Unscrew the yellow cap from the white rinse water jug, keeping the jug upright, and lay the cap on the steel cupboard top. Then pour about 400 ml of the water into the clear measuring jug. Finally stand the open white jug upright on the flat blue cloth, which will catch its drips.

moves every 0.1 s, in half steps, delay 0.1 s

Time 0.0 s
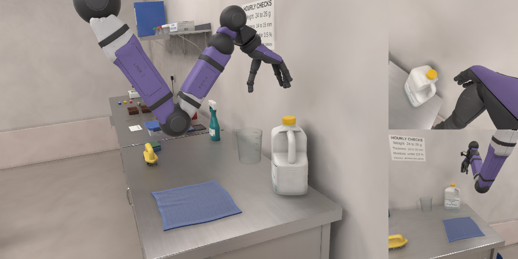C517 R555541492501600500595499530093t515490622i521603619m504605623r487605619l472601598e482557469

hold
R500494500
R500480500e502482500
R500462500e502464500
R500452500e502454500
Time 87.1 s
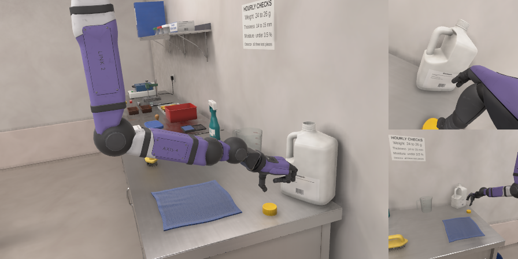C517 R559615476522592532595472516081t515500622i524595622m506596623r491531578l482533570e448553427

R515466493533518490500t500494500i500505499m500506500
R513468491535516490500t500495500i500504499m500505500
R517466493535514488500t500494500i500505498m500506500
R519466491533514488500
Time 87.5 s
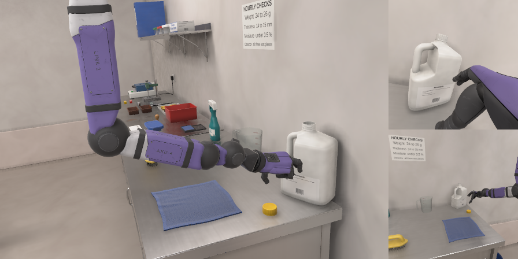C517 R563608475533580549593463497093t515493622i524601620m506602623r491531578l482533570e445553426

R519470493535514492500
R515478491536512495500
R515482491536510495500
R517484491536510495500
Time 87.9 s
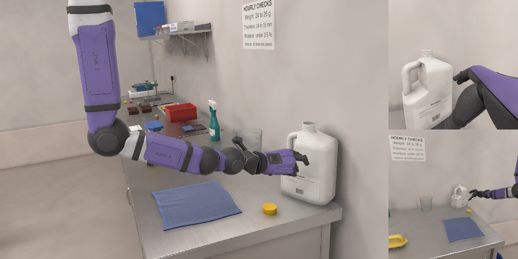C517 R566601474542564564590461479093t515490622i524603619m506605623r491531578l482533570e445553426

R519486493536510497500
R519490493536508499500
R521494493538508501500
R523496494538506501500
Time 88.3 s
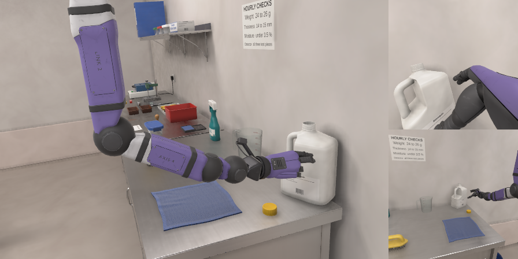C517 R571598473549542577587469462093t515490622i524603619m506605623r491531578l482533570e449553427

R521500493538506503500
R521502493538504503500
R520506495538504505500
R523506494536502507500
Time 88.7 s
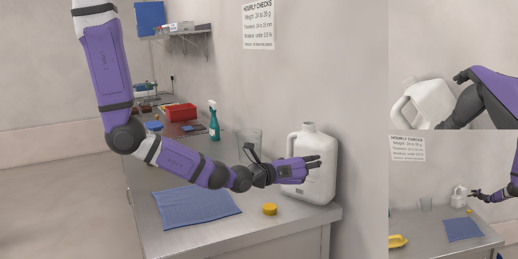C517 R575597472550523583586480453093t515490622i524603619m506605623r491531578l482533570e455553428

R521508493536502507500
R519508493534502506500
R514506497526502506500
R508504497516500503500
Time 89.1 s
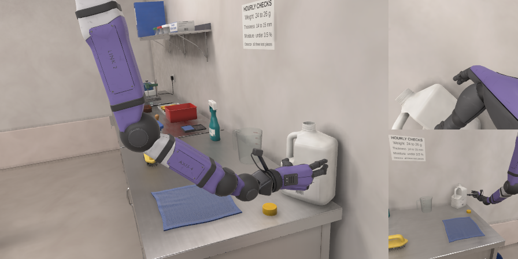C517 R579598471551503586586498449093t515490622i524603619m506605623r491531578l482533570e465552429

R504504498508500503500
hold
hold
hold
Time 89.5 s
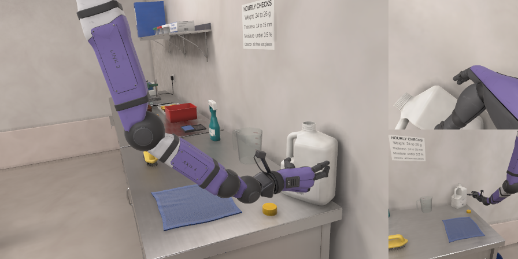C517 R580598470551500586586501449093t515490622i524603619m506605623r491531578l482533570e466552429

hold
Rt500497499i500505498m500502499r500501501
Rt500488496i499515492m499510495r498509515l499502508
Rt498480491i498522486m499517490r495539535l495520527
Rt500478485i498520483m498522484r495574531l488557530
Rt500485487i498512488m498514487r497590505l487582503
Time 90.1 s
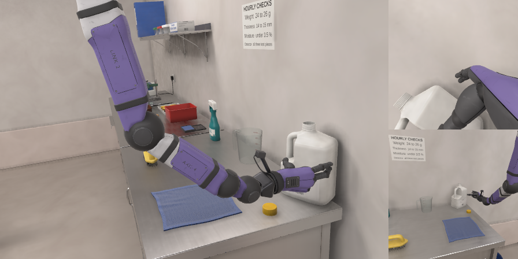C517 R580599470551500586586500449093t514475617i522621610m505618616r488552605l479542589e466552429

Rt499492491i499506492m499509491r501564488l490568484
Rt501497496m500505495l497538476
Rr501509493l501513487
Rl501505493
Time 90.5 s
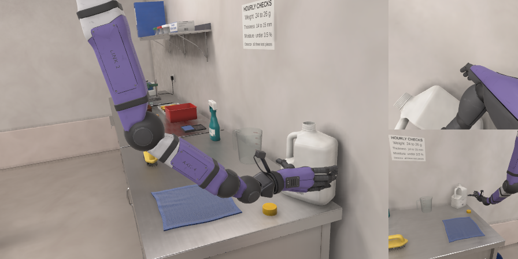C517 R580599470551500586586500449093t514463605i521630599m504631604r488630601l467621581e466552429

hold
R500498500
Re490512499
Re484520499
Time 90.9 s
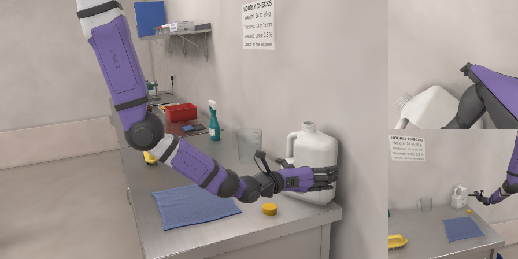C517 R580598470551500586586500449093t515463605i521630599m504632603r488632600l468624577e466552429

Re482524499
Re482524499
Re480528499
Re480530499
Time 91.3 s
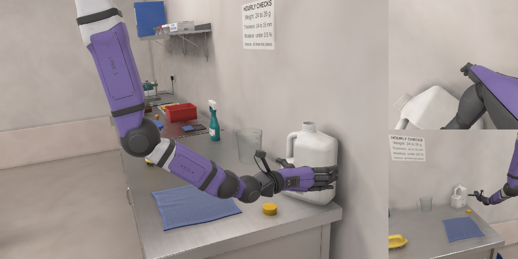C517 R580598470551500586586500449093t515463605i521630599m504632603r488632599l468624577e462558429

Re480534499
Re478536498
Re478540498
Re480542499
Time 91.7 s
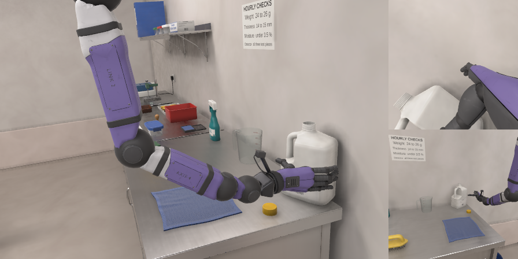C517 R580598470551500586586500449093t515463605i521630599m504632603r488632599l468624577e458563428

R500498500e480544499
Re482544499
Re484544499
R500500500e484544499
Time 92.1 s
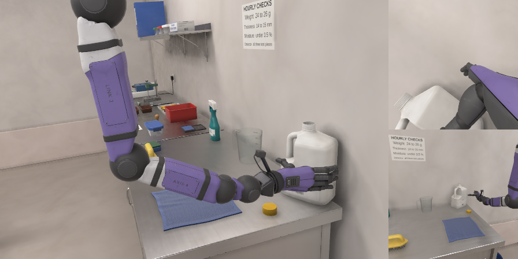C517 R580598470551500586586500449093t515463605i521630599m504632603r488632599l468624577e453574428

Re486544499
Re488544499
Re488544499
Re490544499
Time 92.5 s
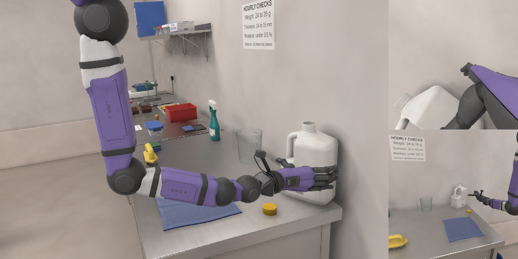C517 R580598470551500586586500449093t515463605i521630599m504632603r488632599l468624577e451581428

Re492544499
Re494544500
Re494544500
Re496544500
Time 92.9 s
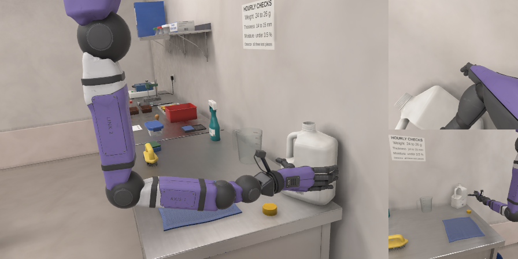C517 R580598470551501586586500449093t515463605i521630599m504632603r488632599l468624577e449592427

R502500500e498544500
Re498544500
Re500544500
R500500500502500500500e500544500
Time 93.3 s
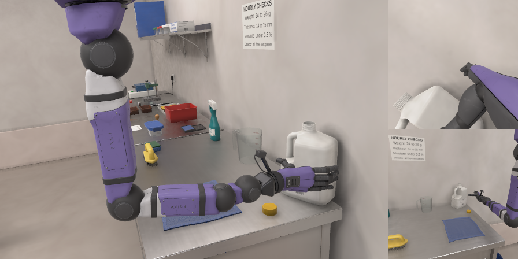C517 R580598470551501586586500449093t515463605i521630599m504632603r488632599l468624577e448599427

Re500540500
R500500500e500532500
Re502526500
Re502522500
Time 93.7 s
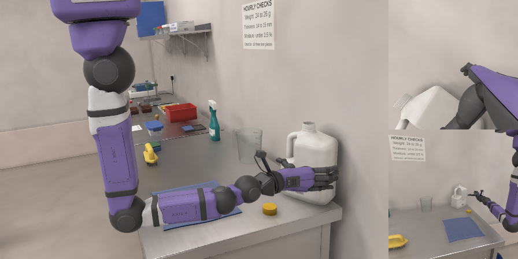C517 R580598470551500586586501449093t515463605i521630599m504632603r488632599l468624577e449609427

hold
Re502514500
R500502500
hold
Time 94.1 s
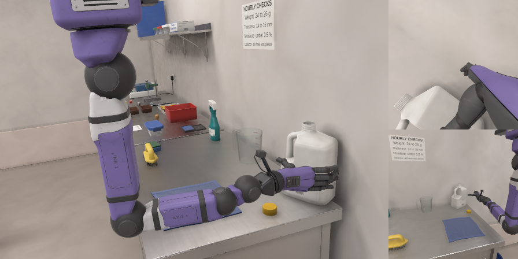C517 R580598470551500586586501449093t515463605i521630599m504632603r488632599l468624577e449612427

hold
hold
R501504510500502500500
R504506522
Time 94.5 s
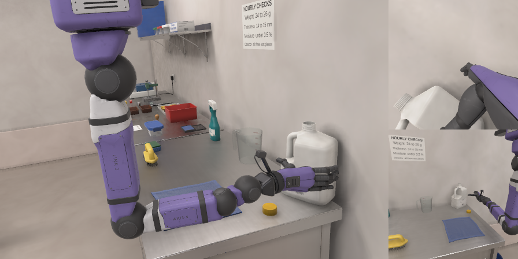C517 R580598470551500586586501449093t515463605i521630599m504632603r488632599l468624577e449611427

R509508539500504498500
R514510549498506498500
R516508551498506500500
R519504545
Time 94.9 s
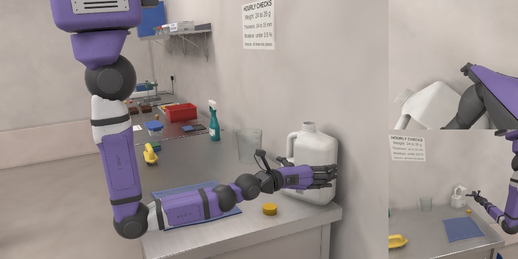C517 R582600479554500584584499446093t515463605i521630599m504632603r488632599l468624577e453612428

R519502535
R520502532
R518500529
R518500529
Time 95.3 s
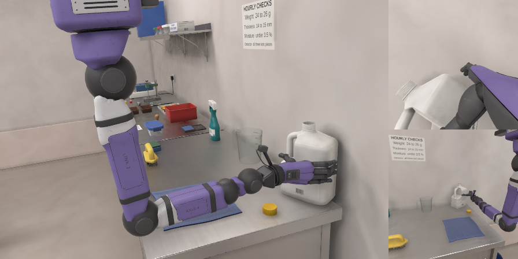C517 R586600486555500584584500445093t515463605i521630599m504632603r488632599l468624577e458611430

R514500523
R509502513t500504502i500496504m500496504r500496504l501497505
R506502504t500509508i500488511m500488511r500488510l503491511
R506500498t500512509m500488510r500488510l503491511
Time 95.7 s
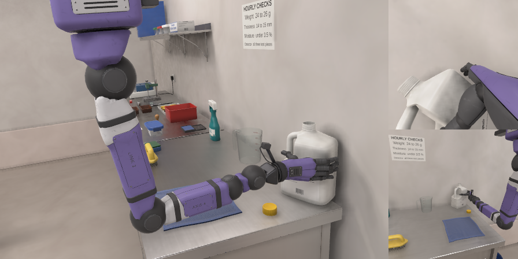C517 R589601490555500584584500445093t515465606i521628601m504630605r488630602l469622579e461611432

Rt500512508i500489508m500489508r500489509l502492509
Rt500511507i500495503m500496502
Rt500506502i500498501r500496503l501496503
Rt500504502i500499500m500499500r500496502l501497503
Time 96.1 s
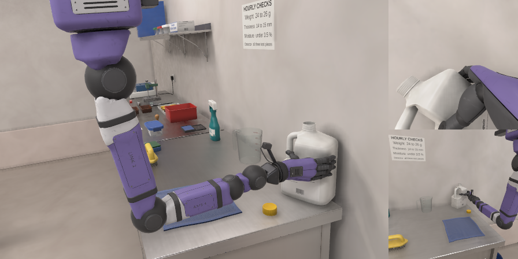C517 R589600490554500584584500446093t515475615i521616611m504618614r488617612l471613590e461611432

hold
hold
Rt500502501i500499501m500499501r500501500l500499501
Rt500504502i500497502m500498501l500498501
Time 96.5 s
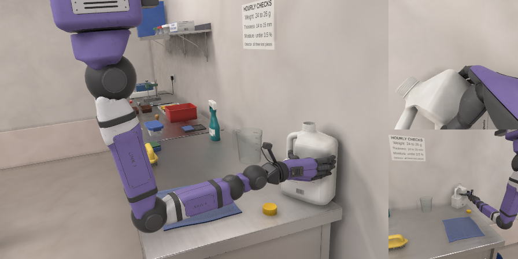C517 R590600490555500584584500445093t516479617i521615611m504617615r488615613l472610592e461611432

Rt500506503m500498502r500500501l500498501
Rt500507502i500496503m500497502r500498501l500498502
Rt500506502i500496503m500497502r500497502l500498502
Rt500505501i500495503m500497502r500496502l500498502
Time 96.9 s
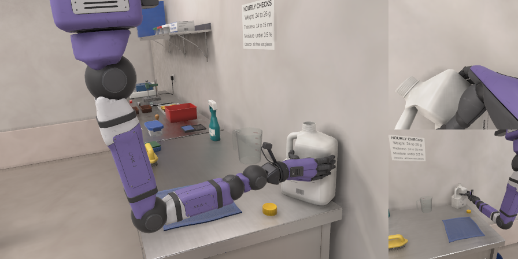C517 R590600490555500584584500445093t516485619i521613613m504614617r488615614l472608594e461611432

R500500502t500505501i500494503m500496502l500497502
Rt500506501i500493503r500496502
Rt500507501i500492503m500496501l500498502
Rt500509502i500492503m500496502
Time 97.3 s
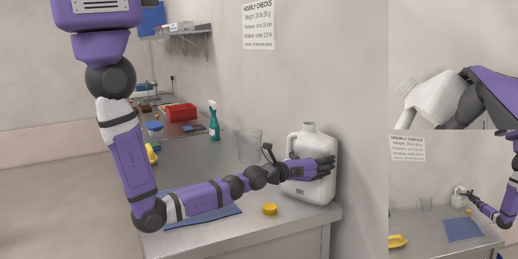C517 R590600489555500584584500445093t515488620i521611614m504612618r488613615l472605596e461611432

Rt500511502i500492503m500495502r500497501l500498501
Rt501513503i500491504l500498501
Rt501514503m500495502
Rt501516503i500490504m500495502r500499501l499500500
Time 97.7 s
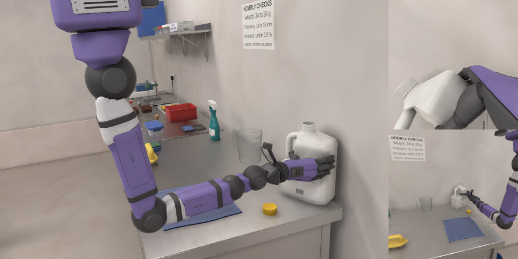C517 R590600489555500584584500445093t515488620i521610615m504611619r488612616l472604597e461611432

Rt501519503i500489504m500494502r500499500
Rt501521503i500487504m500493502r500498501
hold
Rt501523503i499486505l501499500
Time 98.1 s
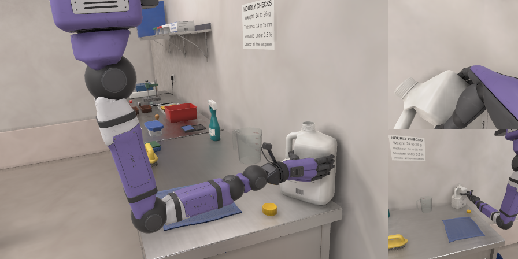C517 R590600489555500584584500445093t516489620i521610615m504610620r488612616l471604597e461611432

Rt501525503r500497501
Rt501526503i499486505m499492502
Rt501528503i499484505l500500501
hold
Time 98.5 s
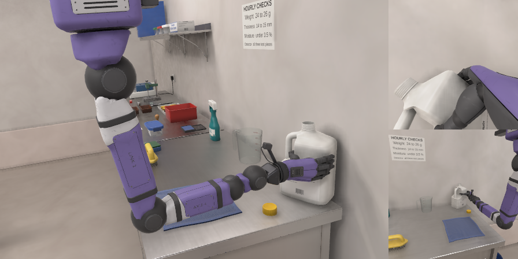C517 R590600489555500584584499445093t516489620i521611615m504610620r488611616l472603596e461611432

Rt501531503i499483505r500498501
Rt501532502m500491501l500498501
hold
Rt501534502i499482505r500497501l500498501
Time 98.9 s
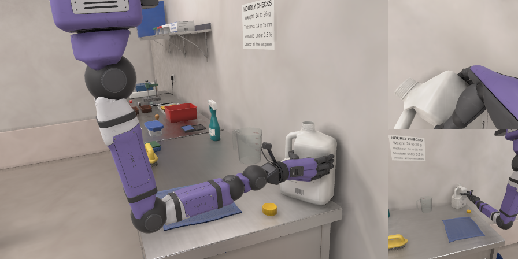C517 R590600489555500584584499445093t516489621i521610616m504610620r487612616l472603597e461611432

Rt501536502i499481505m500491502l500499500
R502500502t501537501
Rt501539501i499481505m500490502
R502498502t501540501i499480505l500499501
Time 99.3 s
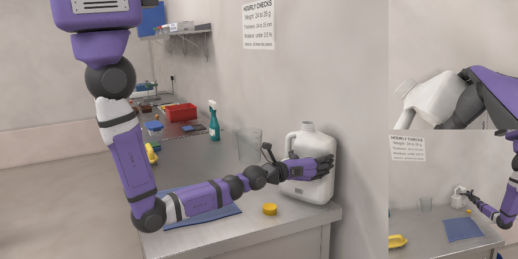C517 R589600490554500584584499446093t516489621i521610616m504610620r487611616l472603597e461611432

R502496500t501541500
R502494500t501542500i499479506m500489502
Rt501544499i499478505r501497501l500498501
R504494500
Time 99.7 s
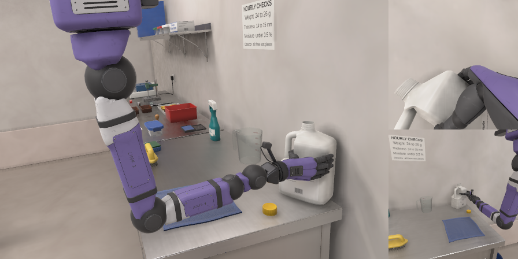C517 R589600490554500584584500446093t516490621i520610615m504610620r487611616l472603597e461611432

Rt502546498i500477506m501488502r501496502
hold
Rt502547498i500477506m501487502l500497502
Ri500476506r501494502
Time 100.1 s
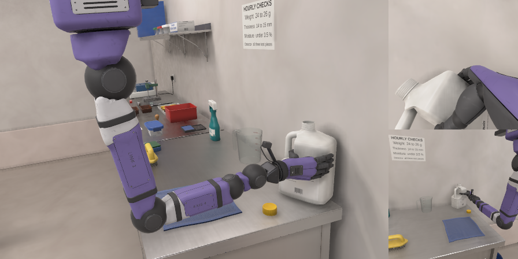C517 R589600490554500584584500446093t515490622i521610615m504610620r487612616l472603597e461611432

R502492500
R500488500
R496478498
R492470497
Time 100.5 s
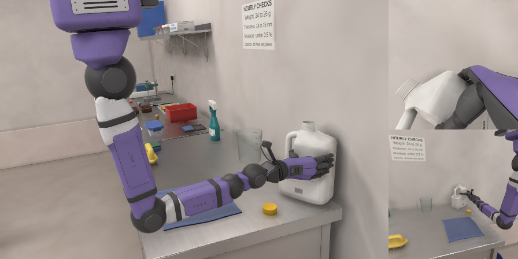C517 R589599490554501584584500446093t513490622i520610615m503611620r487612615l471604597e461611432

R488466495t507546498m502487502r501494502l500495503
R486464497
R480464495t512546498i499478505l499493504
R478464494t513546498r501494502l499491505
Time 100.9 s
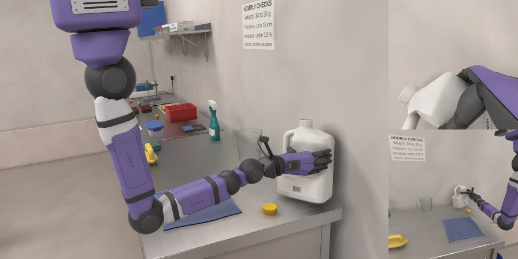C517 R586593489555501584584499445093t509491621i521609616m503611620r487613615l472606596e459611431

R474468492504500500500
R478470492
R484478495t511547498i500479505m502488502r500496502l499493504
R490484497
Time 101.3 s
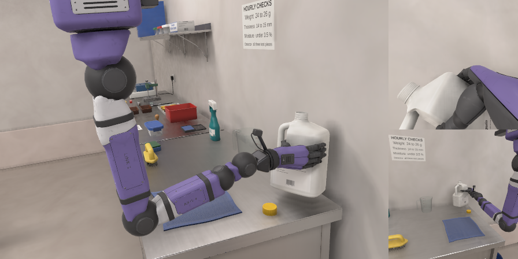C517 R581588487555501584584500445093t513490622i520609616m503610620r487612615l471604597e455611429

hold
hold
hold
Rt510547497m501489502r501495502l500493504
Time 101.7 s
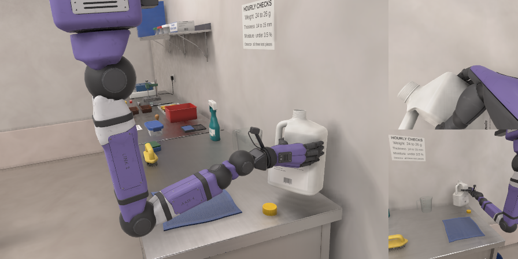C517 R580587487555501584584500445093t513490622i519609616m503610620r486612615l470604597e455611429

hold
B500502500
Rt510546497l500492504 B500511500
R502496502504500500500 B500526500
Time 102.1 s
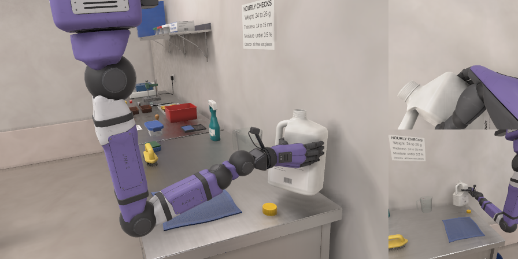C517 R580587487555501584584499445093t514491622i519610615m503611620r486612615l470604597e454611430

B500542500
B500553500
R500494504 B500558500
Rt508545497r500494502 B500557500
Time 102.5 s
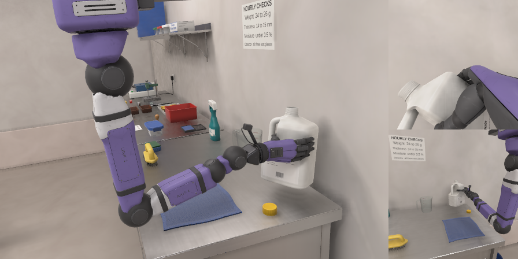C517 R574587504554500584584500446093t515491622i519610615m503611620r486612615l470603597e448611449

B500551500
B500540500
Rt506545497m502489502r501495502l501492504 B500524500
hold
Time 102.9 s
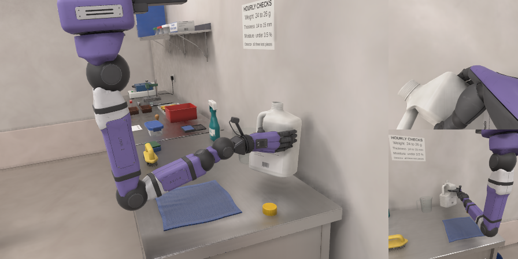C517 R568587523555500584584500445093t516491622i519610615m502611620r486611616l470603597e443611466

hold
hold
hold
hold
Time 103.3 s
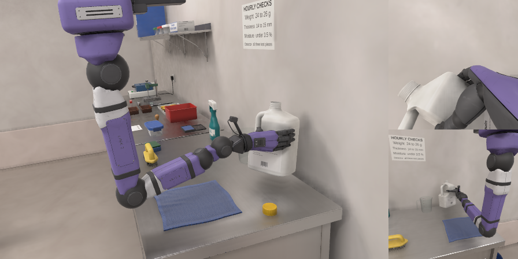C517 R568587523555500584584500445093t514491622i519610615m502611620r486612615l470603597e443611465

hold
R488494505504502502500t506545498i501479506l501491505
R471494510508502505500
R446492520512502507500
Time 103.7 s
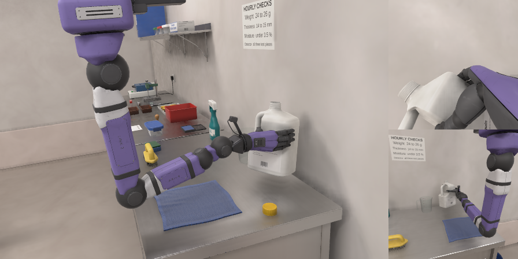C517 R566587524555500583583501445093t513491622i519610615m503611620r486612615l470604597e441612465

R428488527515502509500m502489502r501493503l501488506
R415488534517500513500t509545498i501480505l501486507
R411490536519498515500
R413492538519494515500
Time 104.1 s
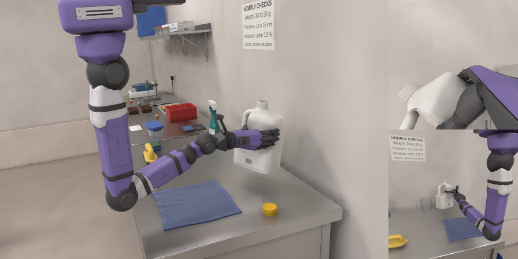C517 R551585529556497583582512445093t513491622i519610616m503611620r486612616l470603598e434611459

R415492540519492513500
R418490546519490515500
R422488555519486515500
R427492563519484515500
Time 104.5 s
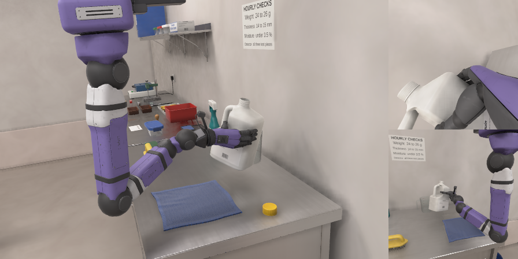C517 R533584538552494585583526451093t514490622i519609616m503610620r486611616l470603598e433611453

R433498567519484515500
R439496572519484515500m501491502r500492503
R442492576519484515500
R450492583519486515500
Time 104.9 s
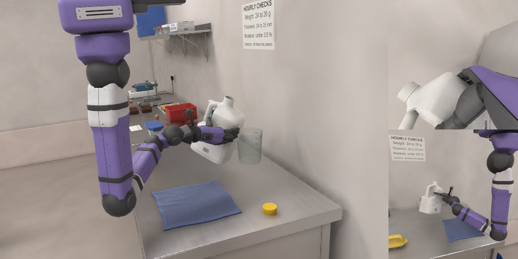C517 R519584551543489590585539464093t514490622i520609616m503610620r486611616l471603598e437611456

R456496587517486515500
R461496591517488515500
R467498592519490515500
R475496594519494517500
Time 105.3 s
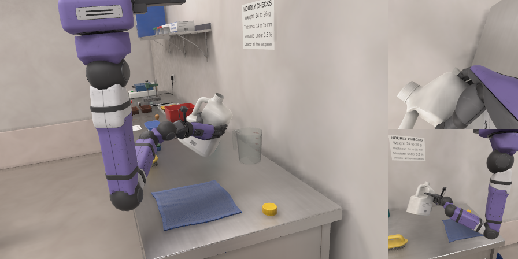C517 R510584569536484592583550476093t513491622i520609616m503610620r486612616l471603598e440611467

R485496595519496517500
R498498588517498517500
R509502575515502515500
R517506563515504515500
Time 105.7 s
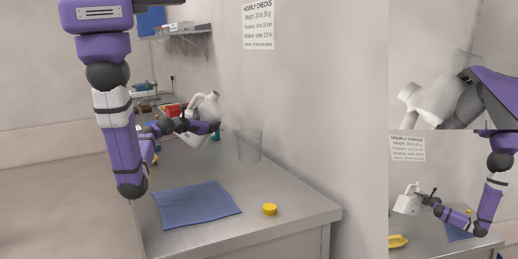C517 R508585588536478591579560483093t513491622i520609616m503611620r486612616l471603598e442610482

R524508556513506515500t510545498i500481505r501491503l499487506
R530508550513508515500
R535508547513508515500
R537510541513508517500l500488506
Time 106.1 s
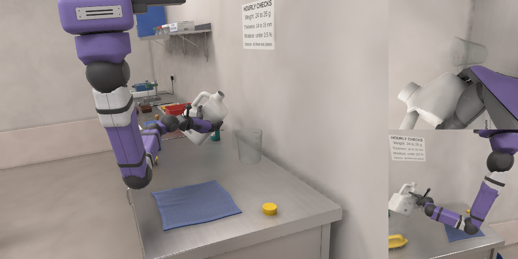C517 R512587598541475588574566484093t513491622i520609616m503611620r486612616l471604597e443608491

R538510533513510519500
R523510520514508523500
R503510508516506525500
R494508500520506528500t512545497i499482505m500491501l499487506
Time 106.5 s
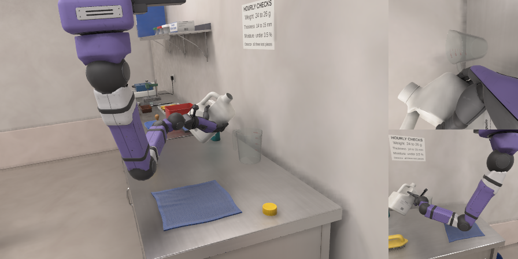C517 R519590604550475583564575484093t513491622i520610616m504611620r487612615l471604597e445604500

R496504498520508530500
R502498496522510528500
R506496496522510526500t511544497m500490502l499489506
R511494493524510524500
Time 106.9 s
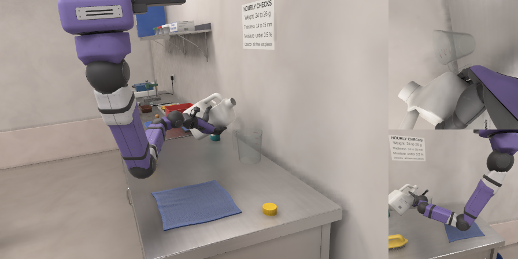C517 R519592603558476578551585489093t515492622i520611615m503612619r487613615l471604597e445604501

R515490491522510522500
R515486493519510517500t507543497r500490504l500487506
R512488497515508513500
hold
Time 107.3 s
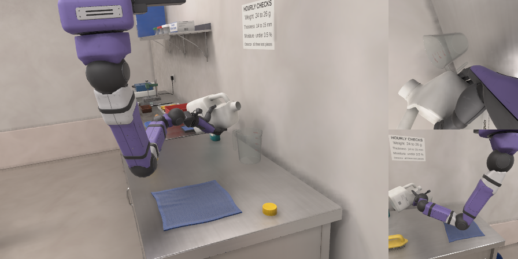C517 R521592601566475571539592496093t517493622i520612615m503612619r486613615l471604597e446603503

Rt505542497i500479506r501489504l500489505
R502494500508500503500
R502494502t503542497l501490505
R502494502
